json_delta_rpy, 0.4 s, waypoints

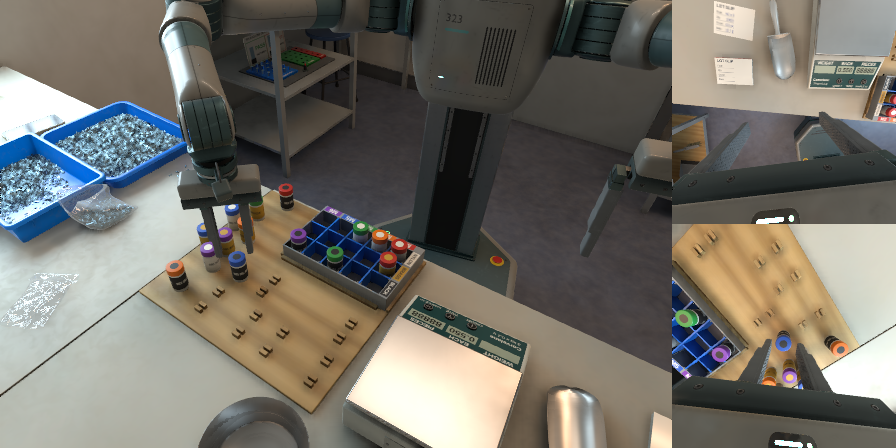R 672 -321 92, 0 0 -100, 52 -86 0, 46. L 608 309 237, 0 0 -100, 0 -100 0, 128. Base. Camera 1166 76 689, -69 -27 -67, -36 93 0

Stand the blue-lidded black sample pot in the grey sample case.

{"right": {"position": {"x": -0.1, "y": 0.0, "z": -29.1}, "rotation": {"roll": -0.2, "pitch": -0.2, "yaw": 0.0}}, "left": {"position": {"x": 0.0, "y": 0.1, "z": 0.1}}, "base": {"forward": -0.1, "left": 0.1, "turn_left": 0.0}}
